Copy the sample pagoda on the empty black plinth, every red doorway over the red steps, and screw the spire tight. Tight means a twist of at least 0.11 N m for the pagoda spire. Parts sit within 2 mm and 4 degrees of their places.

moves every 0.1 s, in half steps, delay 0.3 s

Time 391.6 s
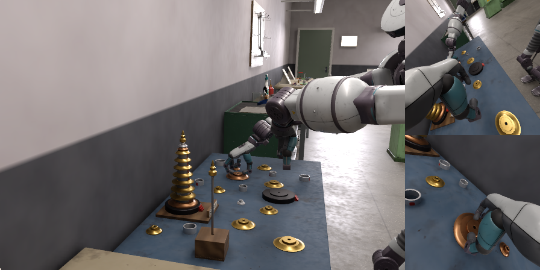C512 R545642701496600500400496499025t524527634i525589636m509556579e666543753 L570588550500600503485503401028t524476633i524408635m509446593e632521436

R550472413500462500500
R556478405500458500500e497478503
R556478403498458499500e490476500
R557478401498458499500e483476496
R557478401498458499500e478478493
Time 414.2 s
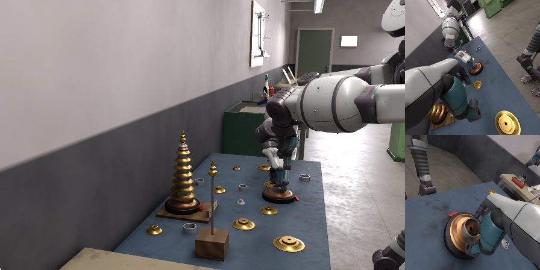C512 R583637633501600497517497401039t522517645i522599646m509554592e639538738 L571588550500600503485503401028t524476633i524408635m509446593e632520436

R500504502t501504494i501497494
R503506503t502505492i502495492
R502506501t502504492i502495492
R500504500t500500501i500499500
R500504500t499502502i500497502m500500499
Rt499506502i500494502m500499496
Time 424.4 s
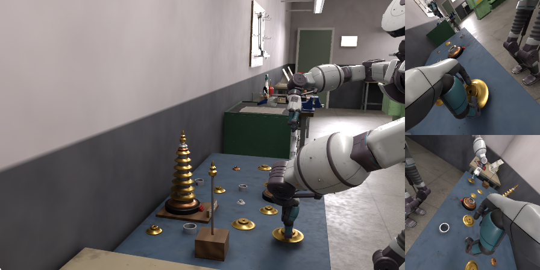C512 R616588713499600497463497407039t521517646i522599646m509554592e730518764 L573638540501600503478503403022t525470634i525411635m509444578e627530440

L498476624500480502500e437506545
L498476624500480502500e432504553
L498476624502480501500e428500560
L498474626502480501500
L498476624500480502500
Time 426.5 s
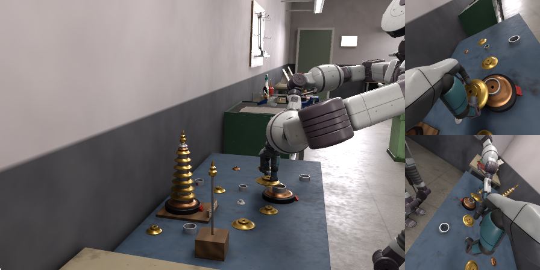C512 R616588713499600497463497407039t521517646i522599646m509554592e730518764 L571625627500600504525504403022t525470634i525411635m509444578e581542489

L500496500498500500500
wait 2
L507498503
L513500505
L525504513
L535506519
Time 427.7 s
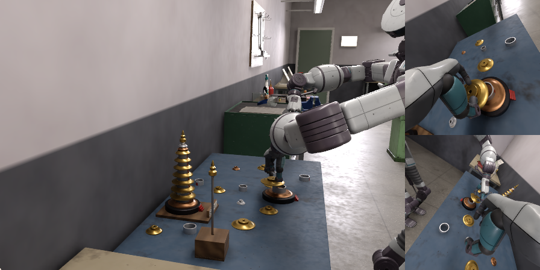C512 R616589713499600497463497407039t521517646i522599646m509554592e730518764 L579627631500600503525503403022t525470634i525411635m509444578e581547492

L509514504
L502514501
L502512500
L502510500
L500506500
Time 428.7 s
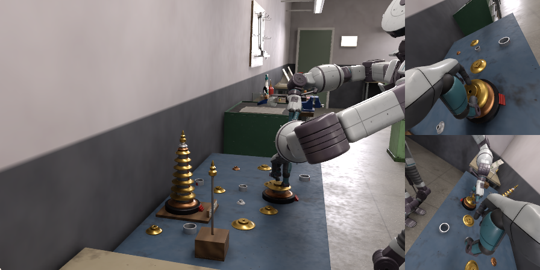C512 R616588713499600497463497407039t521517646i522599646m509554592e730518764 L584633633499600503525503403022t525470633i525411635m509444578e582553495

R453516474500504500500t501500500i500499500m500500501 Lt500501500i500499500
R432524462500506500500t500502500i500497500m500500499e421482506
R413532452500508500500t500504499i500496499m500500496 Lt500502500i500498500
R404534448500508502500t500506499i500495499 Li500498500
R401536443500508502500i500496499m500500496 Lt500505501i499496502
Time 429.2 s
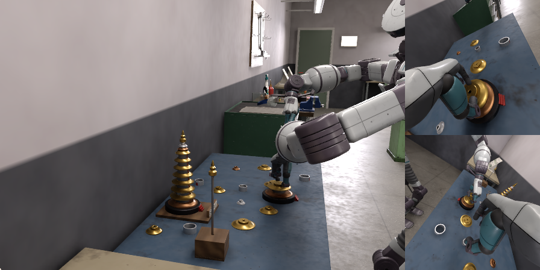C512 R607592708499600497460497408036t522519646i522596646m509554592e719516765 L584634634499600503525503403023t525471633i525410635m509444578e582553495

R399534443500510502500t500495498i499505499m500500504e379490485 Lt500503500i499495503
R399534443500510502500e380490479 L500496500
R399536443501510504500e385496473 L500490498i499496502
R399538443501510504500t500498500i500502500e390504468 L500476498t500501501i500499500m500501502e495480497
R399536443501510504500e391506464 L499460496i500502498m500501507e494468493
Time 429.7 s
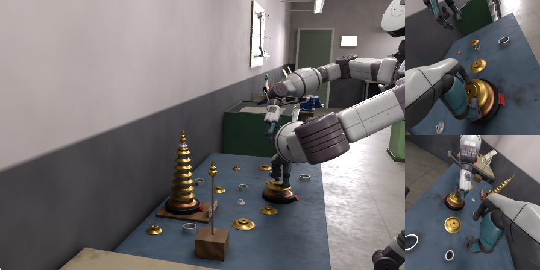C512 R581601693500600497453497412035t522520643i522596645m509554592e687513762 L584633633499600503525503403029t525475634i524406637m509444578e582553495

R399534443499510502500e394508457 L496446484500504500500t499502501
R401536443500510502500e397512452 L494438464500506500500i500502499m500500507
R399536443501510504500e400514447 L491428443500510500500t500501500m500500507
R399534443501510504500e403516443 L488424423500512500500m500500506
R399536443501510504500e407520437 L486420411500514498500m500500504
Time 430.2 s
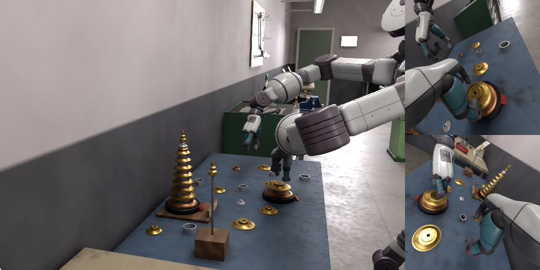C512 R554611679500600497445497416038t522518643i522598645m509554593e658515752 L584622630499600503523504403030t524476635i524406636m509445586e581544490

R399534443501508504500e408524431 L484418405500514498500m500500502
R399534443501508504500 L484418405500516498500
R399538443500510502500 L486424403499516496500
R397536444500510502500e421534416 L483430399499516496500m500500501
R397536444501510504500 L482442395498516499500
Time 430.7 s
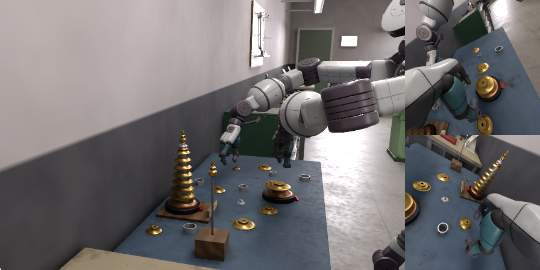C512 R530619665499600497440497420038t522518643i522598645m509554593e637519738 L580604609498600504513504401030t524477634i524407636m509445592e589528472

R397536444503510503500 L481462390498516499500
R399538445503510503500 L481480381499516496500
R403534446501510504500e440548393 L479492375499514496500
R413536452501510504500e448548393 L479498375500514498500
R432532464e462544408 L480500388498514499500
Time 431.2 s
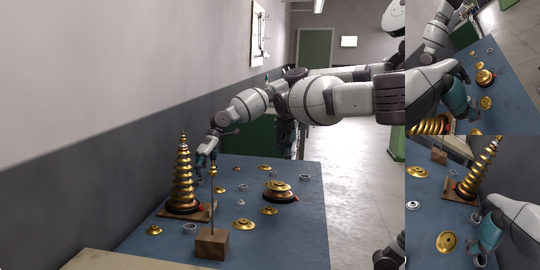C512 R500630649499600497433497426038t522518643i522598645m509554593e613534709 L575588579499600504497504400030t524477634i524407636m509445593e614520447

R456532477503504503500 L484502403498512499500
R475522491 L489500433498508499500
R489514498500502502500 L492500459498506499500
L497502480
R500504502
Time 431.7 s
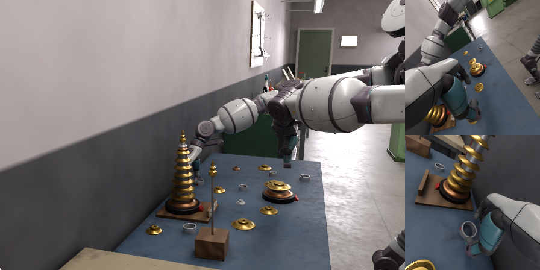C512 R485639640498600498429497429038t522518643i522598645m509554593e604545687 L571588552500600505486505401030t524477634i524407636m509445593e631520436

hold
hold
R500502500
R500506498
R501512498
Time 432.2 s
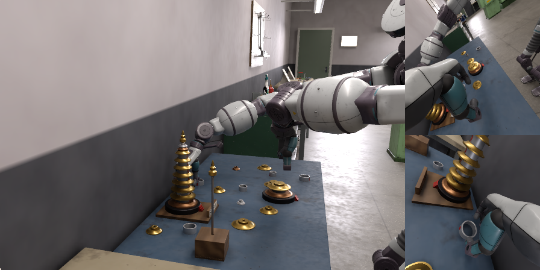C512 R485640640498600498429497430038t522518643i522598645m509554593e604546687 L571588549501600504485504401030t524477634i524407636m509445593e632520436

R501516498
R500518498
R500518498
R500516500
R500514500
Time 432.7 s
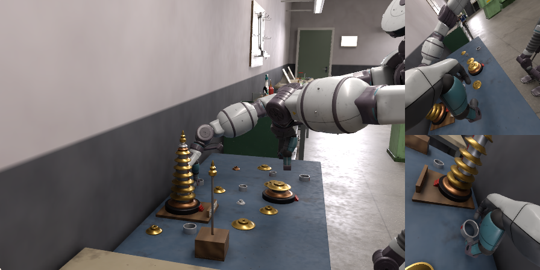C512 R485642640498600498429497430038t522518643i522598645m509554593e604547686 L571588549501600503485504401030t524477634i524407636m509445593e632520436

R500510500
R500506500
hold
hold
hold
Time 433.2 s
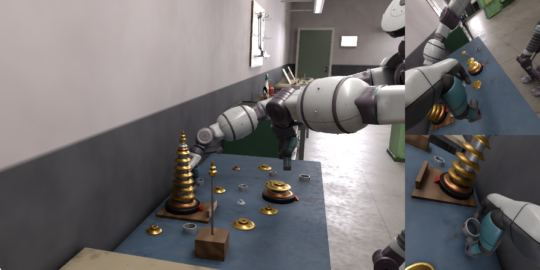C512 R485646639498600498429497430038t522518643i522598645m509554593e604551684 L571588549501600503485504401030t524477634i524407636m509445593e632520436

R500506500t501504494i501497494
R500512500t502505491i502495492
R500512500t502505492i502496492
Ri501498498
Rt500501503i500498502m500500499
Rt499503503i500495501m500500496
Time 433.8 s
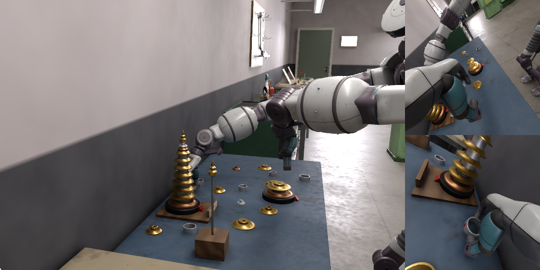C512 R485648639498600498429497430031t524522635i524594637m509554593e604552683 L571588549501600503485504401030t524477634i524407636m509445593e632520436

Rt499506502i500492500
Rt500507500m500500496
Rt501507498i501493497m500500496
R500498500m500500496
R500490500m500500496
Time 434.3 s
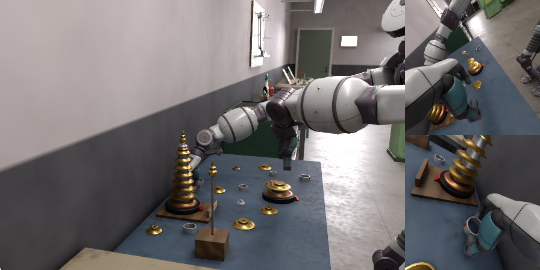C512 R485648639498600498429497430030t523523638i524593639m509554589e604552683 L571588549501600503485504401030t524477634i524407636m509445593e632520436

R504476501m500500496
R513466501500496500500e504464534
R535462500500490500500i501494499m500500496e511456557
R559464499500484500500e522454577
R586470501498480500500e536456592
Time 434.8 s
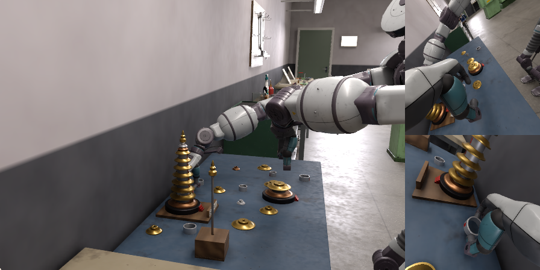C512 R486645640498600498429497430030t524523637i524592637m509554583e605550685 L571588549501600504485504401030t524477634i524407636m509445593e632520436

R604472498498474499500m500501499e544462594
R615474500500470498500e547468590
R616476498499470496500e548474581
R616474498497470497500e548476575
R616476498497470497500e548480567
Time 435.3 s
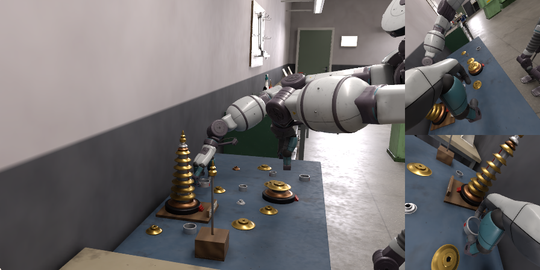C512 R506636639497600498442496418030t524523637i524592638m509555579e611538705 L571588549501600504485504401030t524477634i524407636m509445593e632520436

R616476498499470496500e549482561
R616474498499470496500e548484555
R616478498499470496500e547486551
R615478500499470496500e548486548
R613478499499470496500e545488543
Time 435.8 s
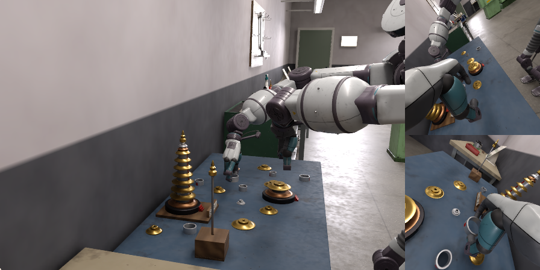C512 R540629638498600497469497405030t524523637i524592638m509555579e627529728 L571588549501600504485504401030t524477634i524407636m509445593e632520436

R606480498499472496500e542490538
R588488498499478496500e533494529
R564496500500484498500e523500519
R534504498500490498500e510504508
R514506499500494498500
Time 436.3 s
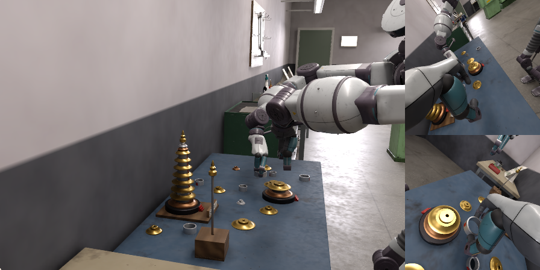C512 R568624638499600497492497400030t524523637i524592638m509555579e639526739 L571588549501600504485504401030t524477634i524407636m509445593e632520436

R504504499
hold
R500500500500500498500
hold
hold
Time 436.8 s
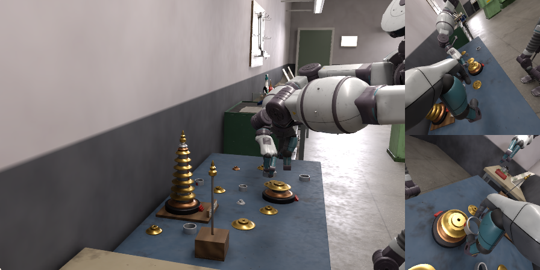C512 R573625638499600497497497400030t524523637i524592638m509555579e640526740 L571588549501600503485504401030t524477634i524407636m509445593e632521436

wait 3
R502500500500504500500
R505502497500508500500
R511502495500516500500
R517504494500522500500
R519506494500530502500
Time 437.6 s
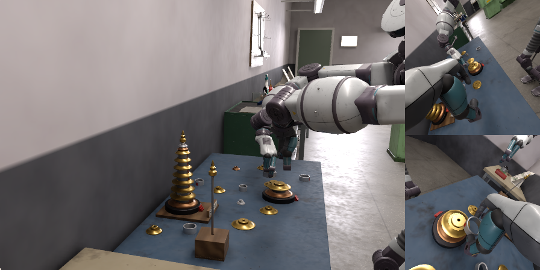C512 R573625638500600496496496400030t524523637i524592638m509555579e640526740 L571588549501600503485504401030t524477634i524407636m509445593e632521436

R523508493500534502500
R525506492500534500500
R525506492500532500500e505472503
R522506491500528500500e515504511
R521510491500524500500e524532517
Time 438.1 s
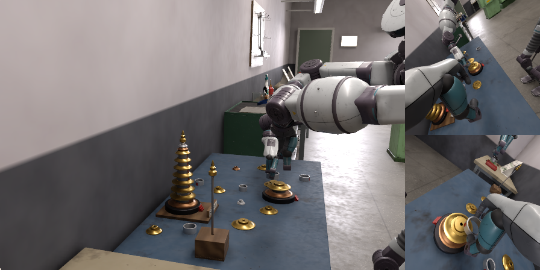C512 R577626636499600497474497403030t524523637i524592638m509555579e642521742 L571588549501600503485504401030t524477634i524407636m509445593e632521436

R515510494498516500500
R509512496498508500500
R507516496
R503516497
R500516500500500502500
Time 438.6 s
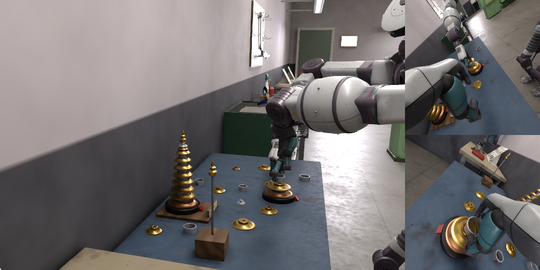C512 R582628634499600497452497412030t524523637i524592638m509555579e646521745 L571588549501600504485504401030t524477634i524407636m509445593e632520436

R502516500
R502512500
R500506500
hold
hold
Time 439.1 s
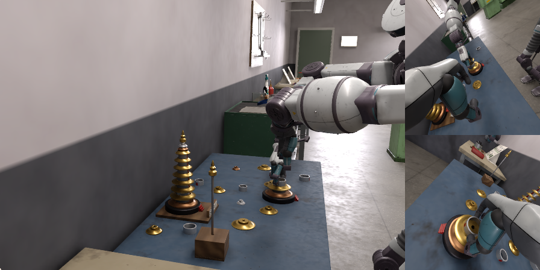C512 R583633634498600497451496413030t523523637i524592638m509555579e646526745 L571588549501600503485504401030t524477634i524407636m509445593e632520436

Rt500503500i500497500
Rt500501500i500500501
Rt500500501
Rt499500502i500501502
Rt497499504i499501503
Rt498498504i499501503
Rt498498505i499502505
Rt498497505i500501503
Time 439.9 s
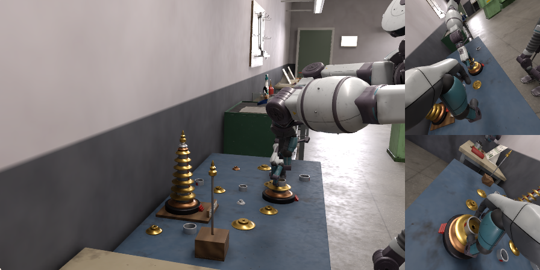C512 R583633634498600497451496413031t522523637i524595640m509555579e646526745 L571588549501600503485504401030t524477634i524407636m509445593e632520436

Ri500500501
R499512502t498496503
R499510502t498495503
R498500500t501498502
R500488500t502500501
